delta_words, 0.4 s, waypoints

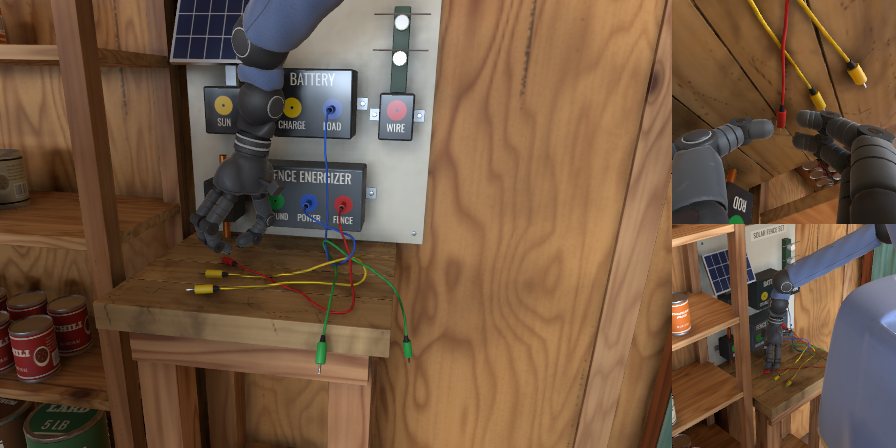R -184 285 784, -24 97 2, -65 -14 -75, 23, tips 0 -24 159, 15 23 161, -15 22 160. Camera 1093, 1 29 96, 100 -2 0

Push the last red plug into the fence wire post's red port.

R down 28 near 2 cw 1 close 1t500500500i500500500m500500500
